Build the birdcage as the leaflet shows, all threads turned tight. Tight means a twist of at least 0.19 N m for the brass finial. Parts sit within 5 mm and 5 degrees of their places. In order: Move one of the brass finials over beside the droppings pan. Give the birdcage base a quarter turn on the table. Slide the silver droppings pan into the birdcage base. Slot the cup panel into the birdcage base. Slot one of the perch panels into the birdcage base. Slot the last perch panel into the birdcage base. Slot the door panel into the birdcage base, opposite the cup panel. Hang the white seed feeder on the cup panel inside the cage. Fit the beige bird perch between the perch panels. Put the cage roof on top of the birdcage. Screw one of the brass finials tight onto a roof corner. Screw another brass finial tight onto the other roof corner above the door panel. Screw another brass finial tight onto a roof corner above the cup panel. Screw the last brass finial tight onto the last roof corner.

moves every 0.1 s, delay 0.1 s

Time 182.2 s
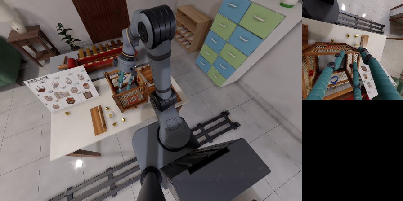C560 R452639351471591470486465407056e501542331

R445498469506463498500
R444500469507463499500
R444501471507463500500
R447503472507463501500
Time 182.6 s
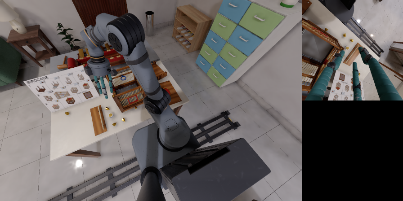C560 R429637339494595468536473411056e478548330

R455512477507463502500
R466523483506464503500
R482538492506463504500
R495550500506463505500
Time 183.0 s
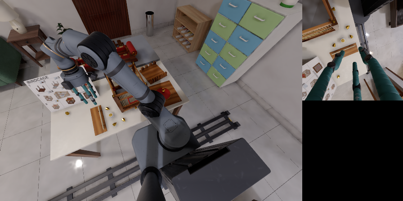C560 R410642329508597478579480442056e456557324

R504558504505464505500
R508562506505464506500
R510563507504464507500
R510564507503463508500
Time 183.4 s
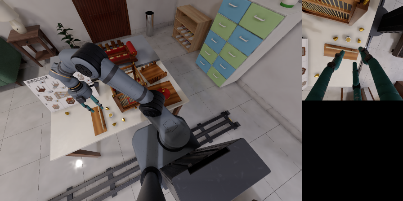C560 R409666329511599492599489491056e450563321

R510561506502465508500
R509557505502467507500
R507543504501475506500
R505527503500485504500
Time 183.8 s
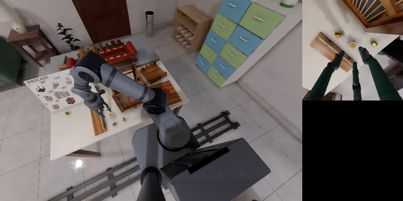C560 R413693331503600499590497543056e446573323

R503512503500493502500
hold
R500500500
hold
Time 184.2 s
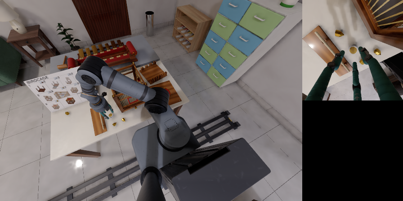C560 R414700332500600500583500556056e445577325

hold
R500501500
R501503501
R501507502
R501510502
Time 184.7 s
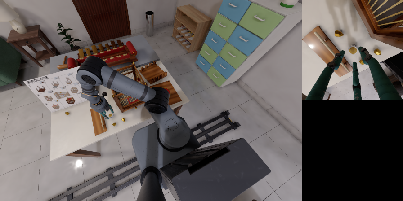C560 R414701332500600500583500556056e445577325

R501512502
R501514502
R501515501
R500515500
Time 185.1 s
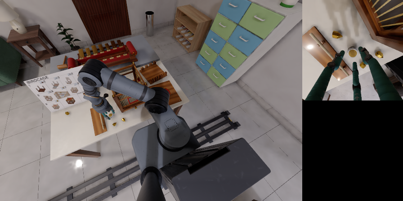C560 R414706333500600500583500556056e443581326

R500511500
R500507500
hold
R500501500
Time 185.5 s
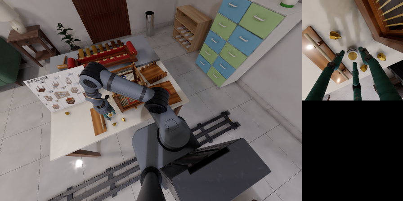C560 R414711333500600500583500556056e442585326

R500500500500500500474
hold
hold
hold
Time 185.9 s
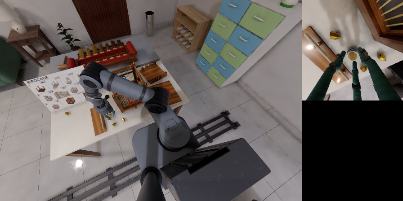C560 R414711333500600500583500556045e441586326

hold
hold
hold
R500500500500500500494
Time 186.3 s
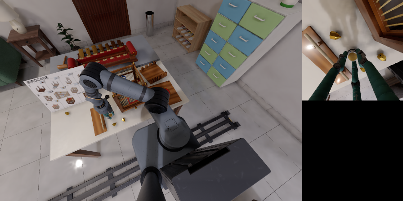C560 R414711333500600500583500556034e441586326

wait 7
R500497500
R500492500
R500484500
R500476500
R500463500500500500500
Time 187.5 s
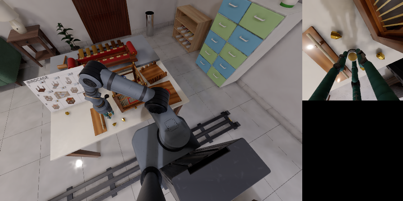C560 R414707333500600500583500556034e443583326

R500451500
R500442500
R500438500
R500437500
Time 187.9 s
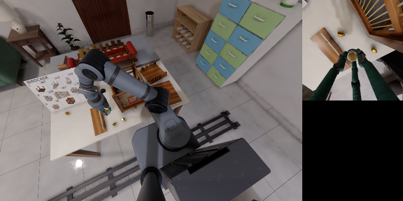C560 R414687333499600500583501556034e451568324

R500437500
R500437500
R501438502500502499500
R504447509500507499500
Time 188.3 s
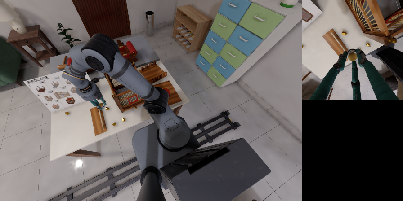C560 R415660333499600500583501556034e463554321

R507457518500513499500
R513472532499523499500
R518485544499532500500
R522495553500538500500
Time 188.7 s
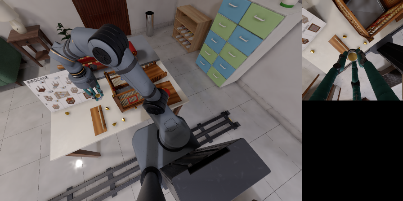C560 R418641341500600500592500538034e471549322

R524499557500540500500
R524500558500541499500
R524500557500542499500
R523501557501542500500
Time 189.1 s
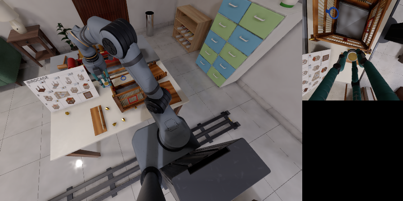C560 R428640364500600499598500480034e475551333

R523501556501541500500
R523503553501538500500
R520508549501535500500
R514518539501527500500
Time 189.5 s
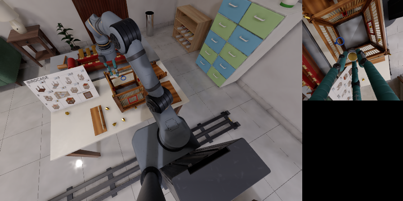C560 R439640388499600499569500427034e478556346

R508527530501518500500
R502536519501509500500
R498539511501503500500
R497531505
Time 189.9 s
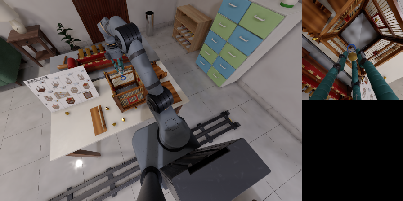C560 R443651401500600499544499410034e477564356

R497520502
R498509500
hold
hold
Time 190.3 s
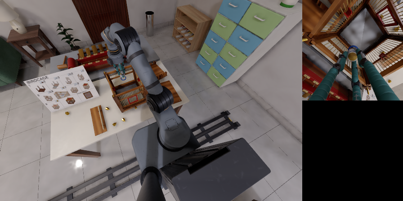C560 R442661403500600500544500410034e475568359

R500500500
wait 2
R500501499
R501503498
R501504498
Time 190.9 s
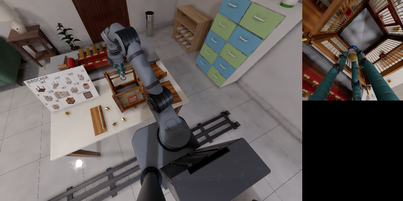C560 R442661403500600500544500410034e475568359

R501504499
R500504499
R500505499
R500505499
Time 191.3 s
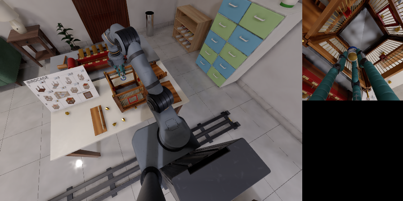C560 R442663403499600500544500410034e475568359

R500505499
R500505500
R500505500
R500505500
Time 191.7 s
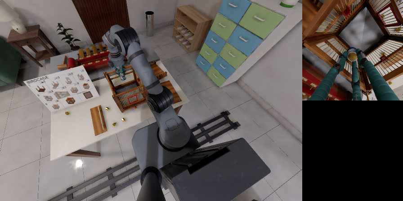C560 R442666402500600500544500410034e475569359

R500505500
R500505500
R500505500
R500500500
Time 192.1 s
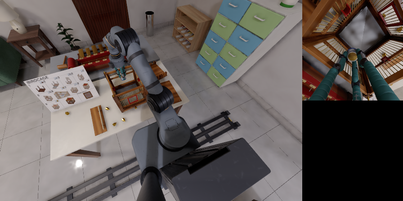C560 R442668402499600500544500410034e474570360

hold
hold
hold
hold
hold
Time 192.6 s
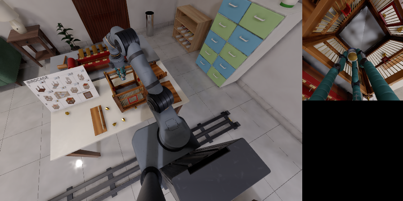C560 R442668402499600500544500410034e474570360

R500500500500500500512
hold
hold
hold
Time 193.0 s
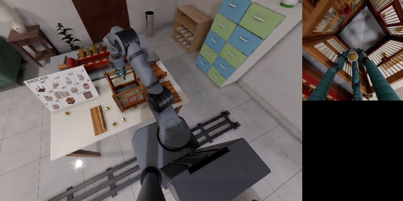C560 R442668402499600500544500410045e475570360

hold
R500498500
R500494500
R500487499
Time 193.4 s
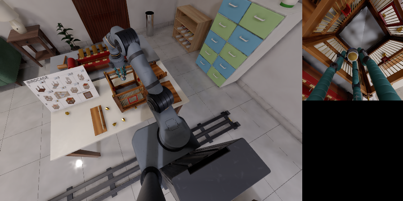C560 R442667402499600500544500410046e475569359

R500479499500500500494
R501469496
R502460492
R497460483500496500500
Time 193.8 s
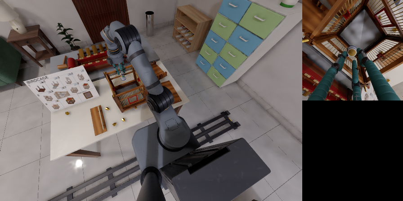C560 R443656401499600500544501410040e476566357

R489467473499491499500
R478478462499487499500
R470487454500483499500
R466493449500481499500
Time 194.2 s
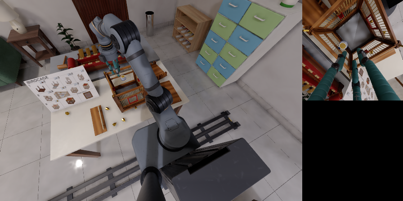C560 R436644388499600500557500418040e476558348

R466494449499480500500
R468501452499483500500
R470511456499486500500
R473525460499490500500
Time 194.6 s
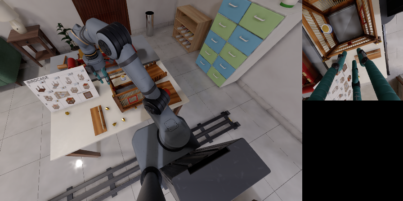C560 R422643367500600500577500436040e469554336

R476536465500495500500
R478544468500498500500
R479548469
R480550470
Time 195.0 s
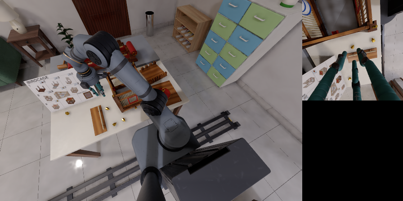C560 R411659352501600500581499442040e459558330

R481550471
R480550471
R480550471
R480550471
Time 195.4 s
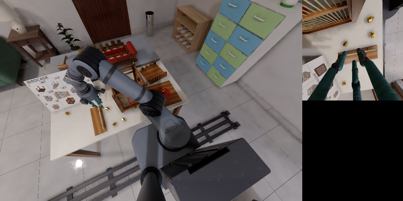C560 R403681339501600499581499442040e446568326

R481547472
R485537478
R489525486
R494513493
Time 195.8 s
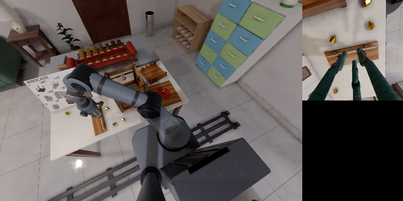C560 R396699328501600500581499442040e435582320

R498505498
hold
hold
hold
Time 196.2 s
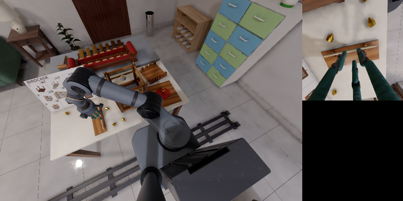C560 R394702327500600499581500442040e433585318

R501501501
R501503502
R502506503
R502509504
R502513503
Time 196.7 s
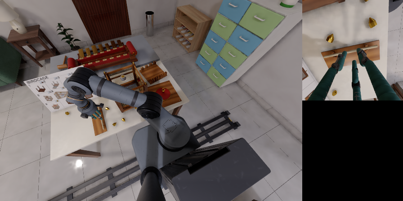C560 R395703328500600499581500442040e433586319

R501515503
R500515502
R500514500
R500511499
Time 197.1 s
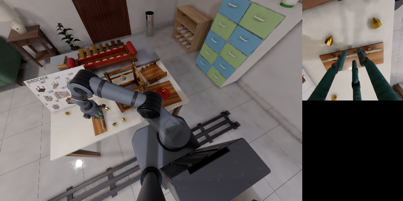C560 R395709329500600499581499442040e432590320

R500507500
hold
R500501500
hold
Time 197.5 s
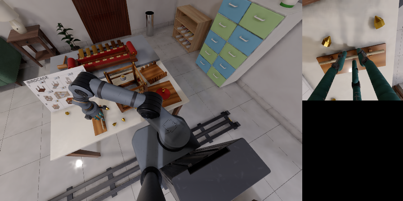C560 R395712329500600499581500442040e431593320

R500500500500500500469
hold
hold
hold
hold
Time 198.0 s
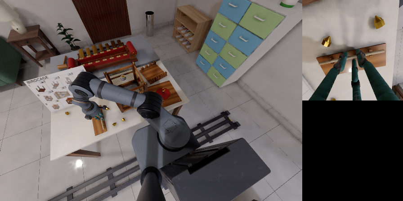C560 R395712329500600499581500442029e431593320

hold
hold
hold
hold
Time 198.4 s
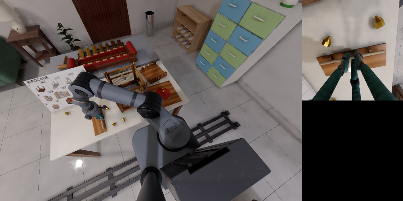C560 R395712329500600499581500442016e431593320

hold
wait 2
R500497500
R500492500
R500485501
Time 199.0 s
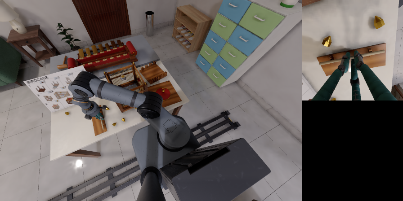C560 R395711329500600499581500442016e431592320

R502478502500502500500
R505466504500506500500
R508455508500509500500
R511447511500513499500
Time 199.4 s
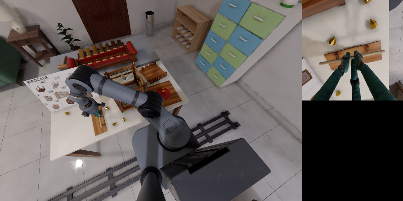C560 R397699330499600500578501437016e434584320

R513443513500515499500
R513442514499516499500
R513442514499516499500
R514442514500516498500
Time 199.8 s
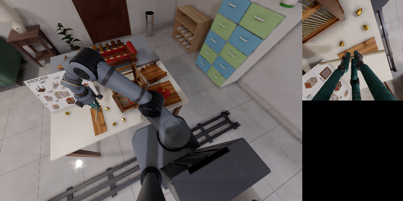C560 R402675336499600499562500422016e446567322

R514443515500517498500
R517449518500517499500
R521456522500516499500
R528469529500516499500
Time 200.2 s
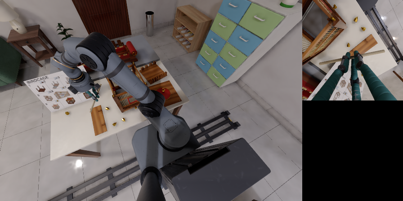C560 R409652343499600500541500409016e458555323

R533482535500516499500
R539492542500517499500
R542498544499516500500
R544500544500516500500
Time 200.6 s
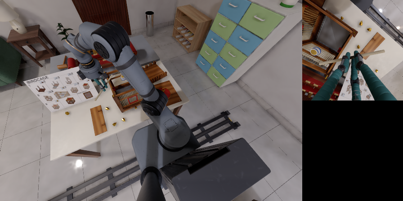C560 R424644358500600500518500402016e470551328

R544501544500516499500
R541502542500515499500
R538506540501514499500
R530514532501511500500
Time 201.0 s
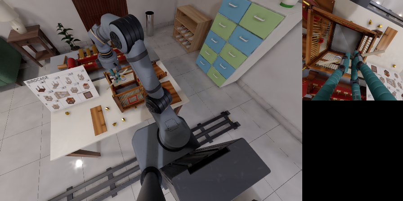C560 R443645377500600499495499400016e480550338

R522523522501508500500
R512532512501505500500
R504535504
R501529501
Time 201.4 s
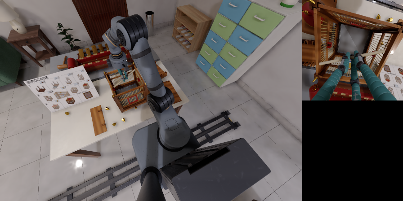C560 R451656385500600500484500401016e484553345

R500518500500500500500
R500509500
hold
hold
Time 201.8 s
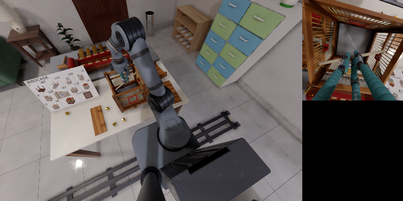C560 R451664385500600500484500401016e481556348

hold
R499500499500503500500
R499501498500507500500
R498502498500514500500
R498503498500519500500
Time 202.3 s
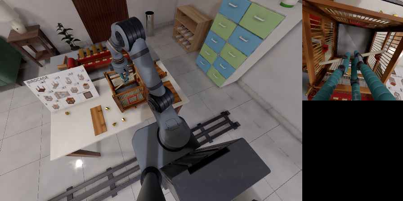C560 R451664385500600500479500402016e481556348

R497504497500522501500
R497505497500521501500
R498507498499515500500
R499510499499508500500
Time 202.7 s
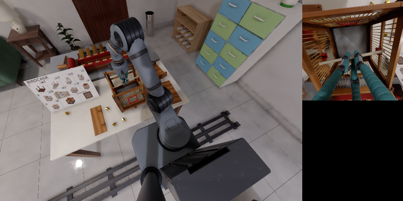C560 R450665384499600500451499413016e480556348

R499512499500503500500
R499512499
R499509499
R499506500
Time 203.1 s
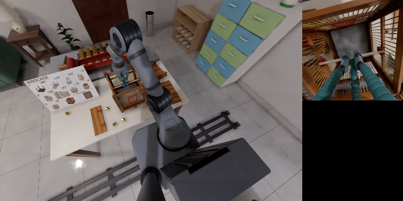C560 R449670383499600499445499417016e478558349

hold
hold
R501501501
R502501501
